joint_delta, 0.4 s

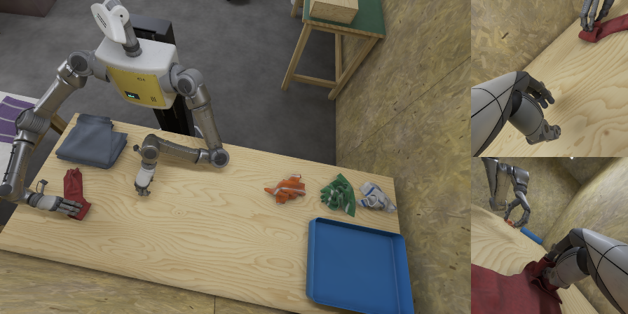R joints 43 46 -37 65 142 -70 -91, 665 -193 39, 6 70 -71, 5 71 70, 0, tips 18 46 133, 27 61 136, 5 59 135, -12 56 132. L joints 30 33 -50 138 16 -102 59, 499 97 71, 0 0 -100, -98 21 0, 43, tips 14 -21 134, 25 -80 135, 6 -81 135, -11 -81 131. Torso joints 690. Base. Camera 766 507 1150, -43 -1 -90, -17 98 8

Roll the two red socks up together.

R502507495497488493502557t495469502i498525500m501527500r500529499 L500500500499500500500500t500500500i500500500m500500500r500500500 B500500500
